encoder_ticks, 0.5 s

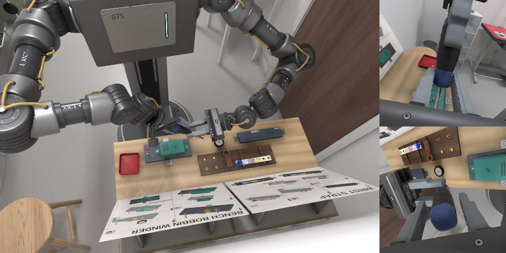R joints 98 14 -107 124 -39 -15 17, 389 66 220, 3 60 -80, -5 -80 -60, 50. L joints 41 54 -67 117 -30 21 -134, 391 103 177, -5 -96 -26, -100 6 0, 26. Torso joints 771. Base. Camera 753 -26 1002, -41 15 -90, 24 97 5
3158,2202,835,3456,1609,1881,2240,50,2518,2664,1291,3380,1702,2288,526,26,771,0,0,2048

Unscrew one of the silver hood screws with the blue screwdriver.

3134,2181,828,3434,1612,1862,2228,50,2518,2664,1291,3380,1703,2289,526,0,771,0,0,2048
